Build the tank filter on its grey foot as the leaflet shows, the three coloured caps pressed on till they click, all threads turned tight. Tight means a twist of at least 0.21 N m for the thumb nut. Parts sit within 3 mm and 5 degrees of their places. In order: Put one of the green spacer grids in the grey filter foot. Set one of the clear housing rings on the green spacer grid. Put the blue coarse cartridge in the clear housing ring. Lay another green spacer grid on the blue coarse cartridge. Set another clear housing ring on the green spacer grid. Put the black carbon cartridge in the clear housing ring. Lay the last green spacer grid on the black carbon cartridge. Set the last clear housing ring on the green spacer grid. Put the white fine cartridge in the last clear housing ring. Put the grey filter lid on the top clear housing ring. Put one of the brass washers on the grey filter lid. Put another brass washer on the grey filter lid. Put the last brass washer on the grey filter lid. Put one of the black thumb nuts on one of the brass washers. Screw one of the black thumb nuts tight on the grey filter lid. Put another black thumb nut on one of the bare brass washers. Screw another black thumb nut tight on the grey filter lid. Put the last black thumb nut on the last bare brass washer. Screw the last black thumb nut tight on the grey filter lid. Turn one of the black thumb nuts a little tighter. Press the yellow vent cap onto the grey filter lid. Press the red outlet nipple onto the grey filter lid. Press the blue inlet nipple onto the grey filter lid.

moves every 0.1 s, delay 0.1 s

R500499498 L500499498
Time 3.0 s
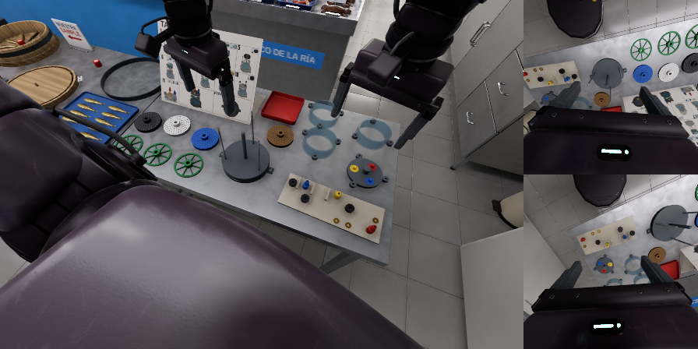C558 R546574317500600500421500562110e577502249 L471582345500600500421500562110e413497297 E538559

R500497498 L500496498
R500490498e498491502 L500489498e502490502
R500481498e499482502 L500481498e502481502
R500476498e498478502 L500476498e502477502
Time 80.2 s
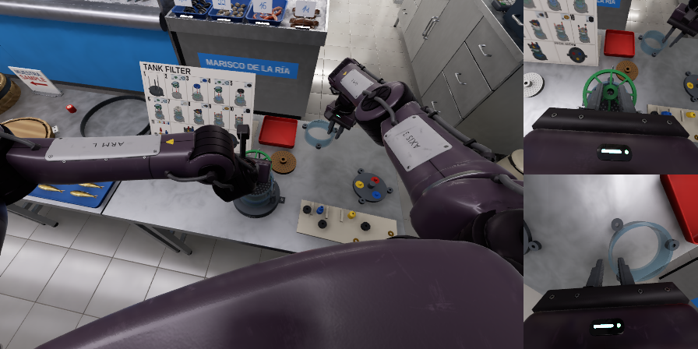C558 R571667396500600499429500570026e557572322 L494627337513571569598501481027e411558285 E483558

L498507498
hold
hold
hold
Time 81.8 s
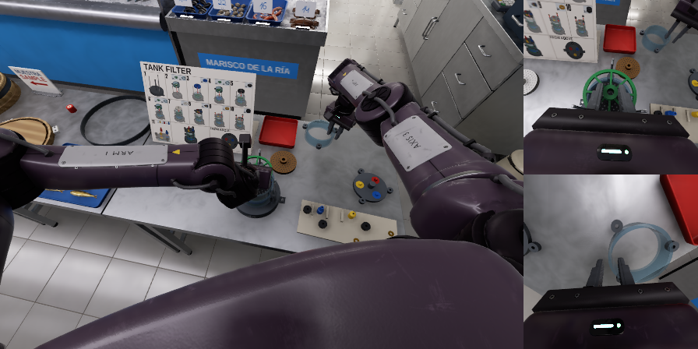C558 R570668395500600499429500570026e558572322 L495634336513571569598500481027e411560285 E483558

R499513495e498510497 L500508498
R499511495e496510497 L500511498
R499506495e496508497 L499514499
Re497505498 L499517498
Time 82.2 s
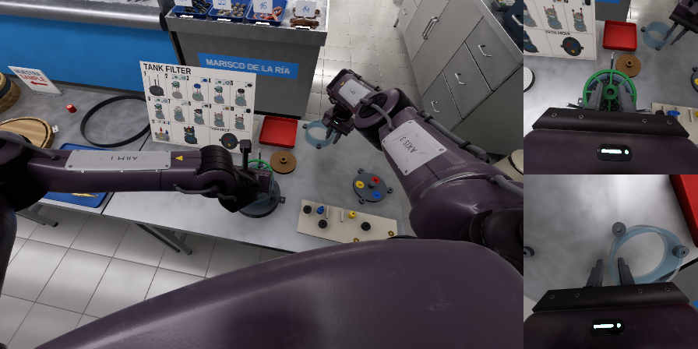C558 R570673395500600500429500570026e558575321 L495639336514571569598500481027e411561285 E483558

R499499496500500500474 L499518498
L499514499
L499508499
L499504498
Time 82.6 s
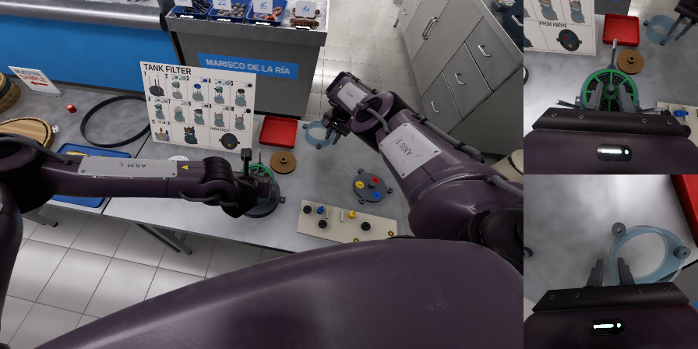C558 R570674395500600499429500570025e557576321 L495646337514571569598499481027e413563285 E483558

hold
hold
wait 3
L500499499500500500513
hold
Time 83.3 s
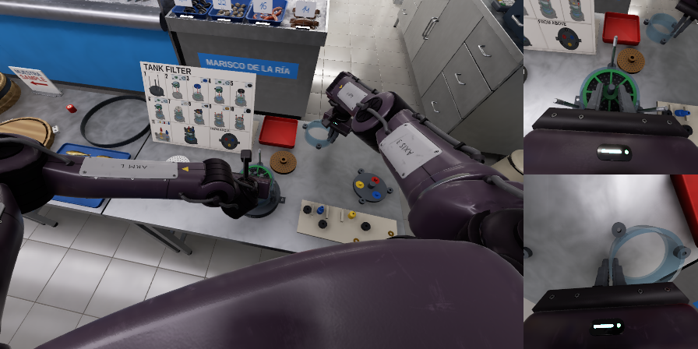C558 R570674395500600500429500570006e557576321 L495647336514571569598499481027e413563285 E483558

hold
L499499498
hold
hold
hold
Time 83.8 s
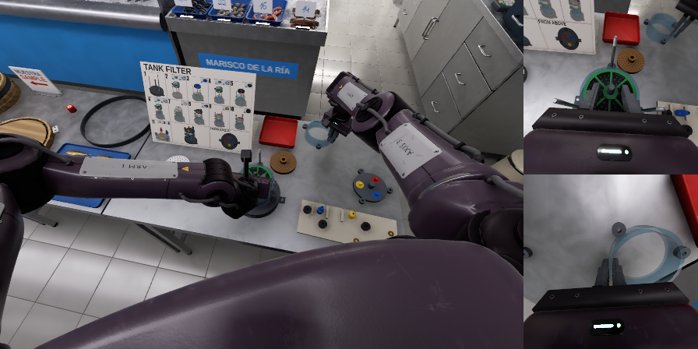C558 R570674395500600500429500570006e557576321 L495647336514571569598499481040e413563285 E483558

R499492496 L499495495
R499484496 L498490490
R499471495501501500500e513477506 L495482481
R497460493e523470507 L491476474
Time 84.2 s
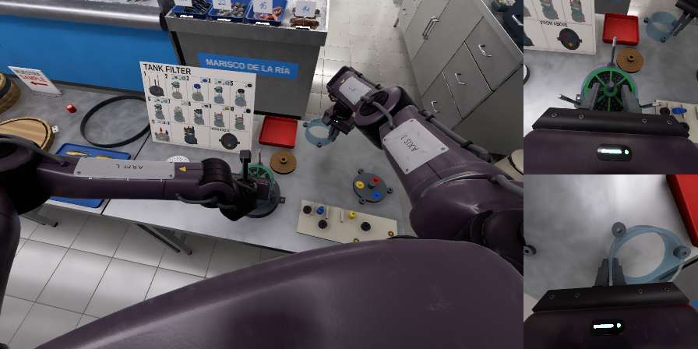C558 R570670395500600500429500570006e558574321 L494644333514571569598499481040e412563284 E483558

R493450491500500500500e533464502 L482476469
R488446488e535462498 L471482469
R482447485 L461498479
R478452483499497500500 L455514492
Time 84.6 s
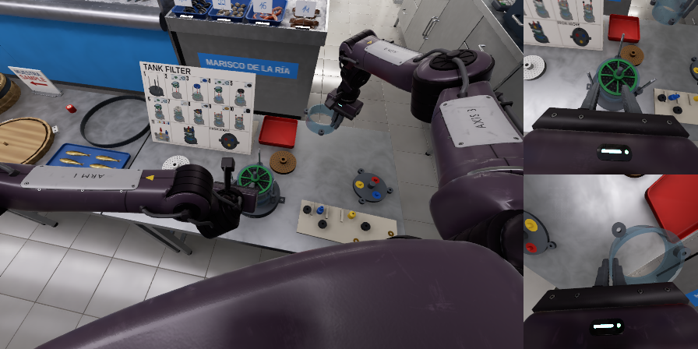C558 R566649393500600500429500571006e573557322 L485636322514571569598499481040e401561279 E483558

R477462485500485500500 L453523504
R477471486500471501500 L455524511e476490476
R478478486499464501500 L458523517e474511470
R477479485499463500500e497481500 L459522520500500500504e476520469
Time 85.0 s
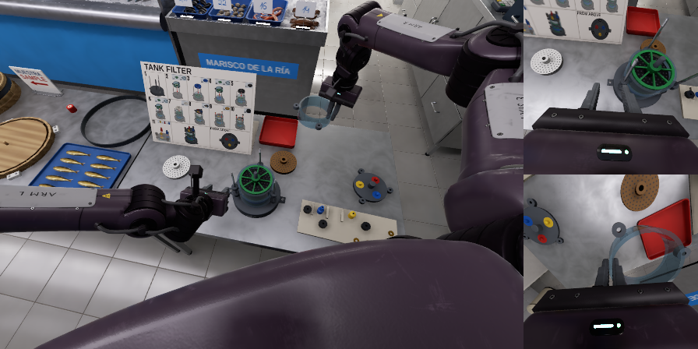C558 R557634387500600500411500546006e583547319 L465646325514571569598500481040e389553269 E483558

R473481483500463500500e495476500 L459520524e481521472
R471482481500463500500e494479500 L459518527e490515482
R470485480500463500500e493486500 L461518529e498506494
R468487480500462500500e492488501 L463517531e500508498
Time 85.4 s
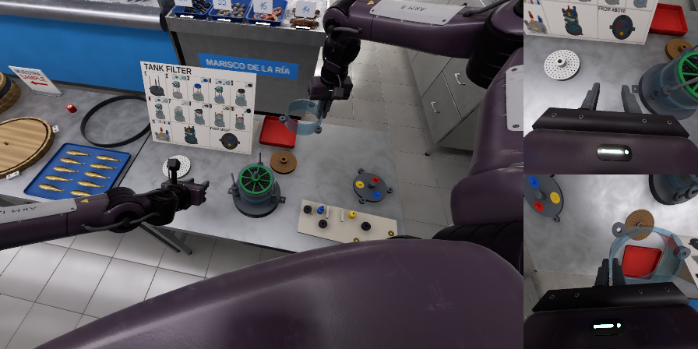C558 R546626380500600500400500490006e583538319 L448655336514571569598500481044e381561258 E483558

R467490480500462500500e489490502 L464516532e502512499
R465491478500463501500e487490503 L464516532
R464491477499463501500 L465514533
R464490477500463500500 L466513533
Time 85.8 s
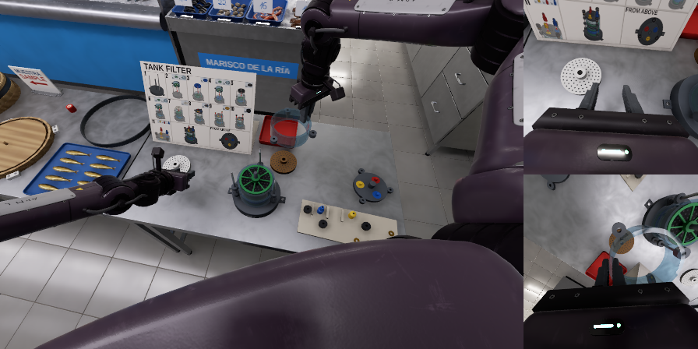C558 R531622371500600500422500437006e580532318 L432662351514571569598499481044e382564257 E483558

R464490478500463500500 L469512530
R464491478500463500500 L474510526
R465491478499462500500e477490504 L482506518
R465491477499462501500e475488503 L490503510
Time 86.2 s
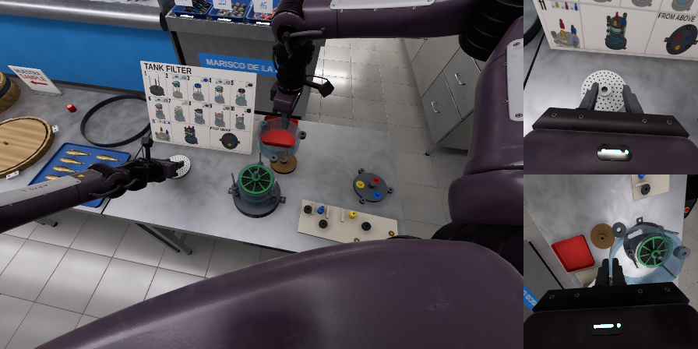C558 R515619362501600500469501405006e574528319 L419668364514571569598499481044e386568262 E483558

R465491477500463501500e475488502 L495500504
R466492477500463500500e473489501
R467493479500463500500
R469497481500463500500
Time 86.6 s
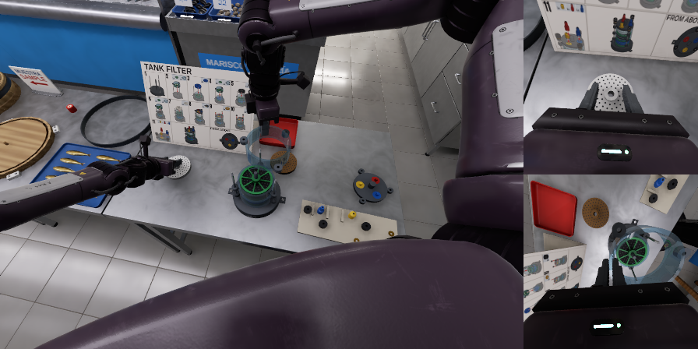C558 R499615352500600500527500404006e564522320 L417669366514571569598499481044e388569264 E483558

R473504483500465501500 L501499499
R477512485499469500500
R483524488499481500500
R488531491
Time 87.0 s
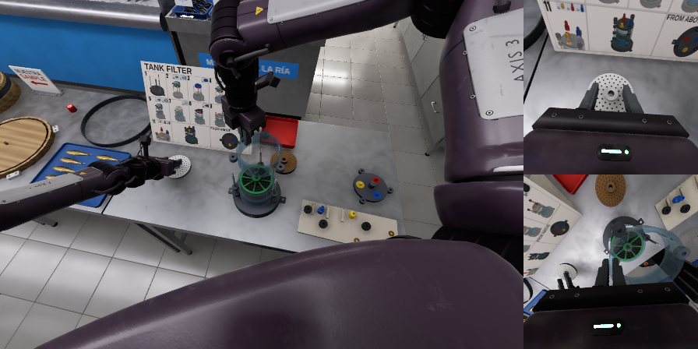C558 R487619346500600500569500428006e554521320 L417668366514571569598499481044e388569264 E483558

R495526495
R499516498
R502507498
R502501498
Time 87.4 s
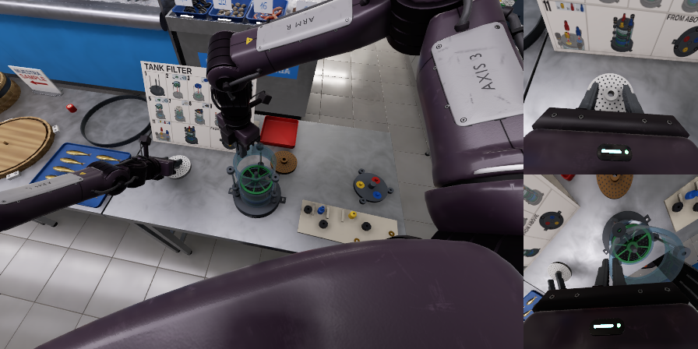C558 R485629344500600500571500429006e550527322 L417669366514571569598499481044e388569263 E483558

hold
hold
hold
hold
L502499500
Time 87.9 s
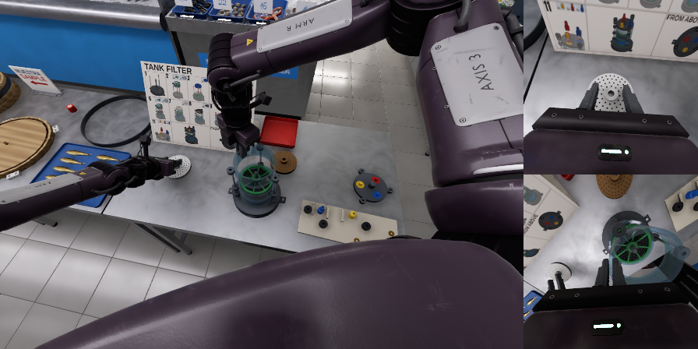C558 R485630344500600500570500429006e550528323 L417669366514571569598499481044e388569264 E483558

hold
L502499499
hold
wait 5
R502501501500499500500
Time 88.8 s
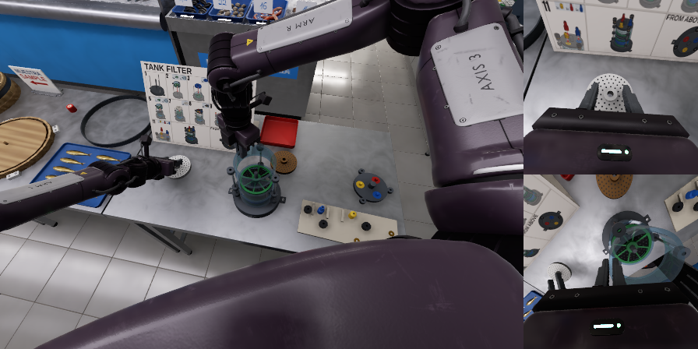C558 R485630344500600500570500429006e550528323 L418669366514571569598499481044e388569264 E483558

R502503502
R502504502501499500500
R502504501
R502505499
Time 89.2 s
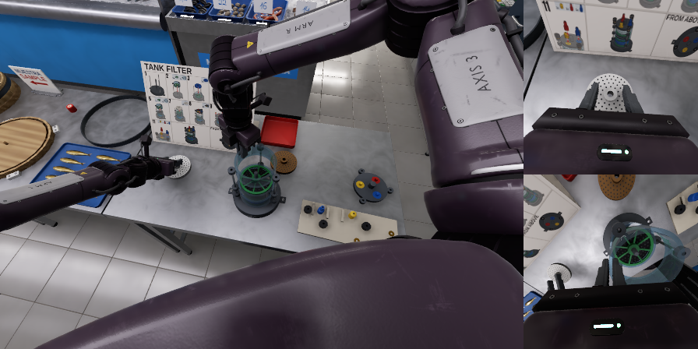C558 R485631345500600501572500430006e550528323 L418669366514571569598499481044e388569264 E483558

R501504499 L501499499
R501502499
hold
hold
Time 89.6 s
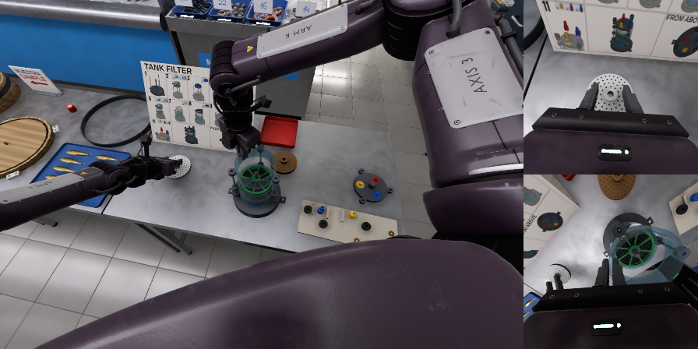C558 R485633345500600501571500430006e549529323 L418669367514571569598499481044e388569264 E483558

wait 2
R501505499 L501505499
R501512499 L502511499
R502520499 L502512499
R501524499 L500509499
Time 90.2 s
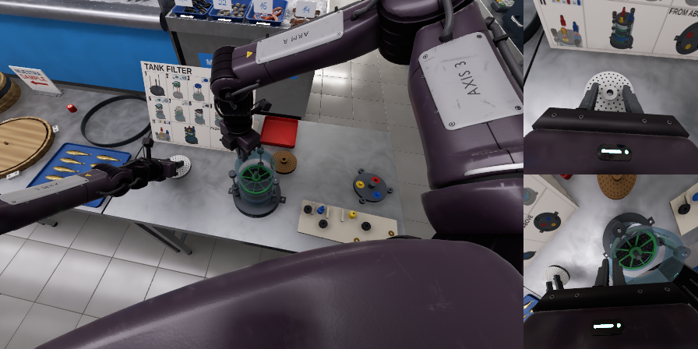C558 R485637345500600500571500430006e548531324 L418672367514571569598499481044e389571265 E483558

R501519499 L501505499
R501511499
R501504499
hold
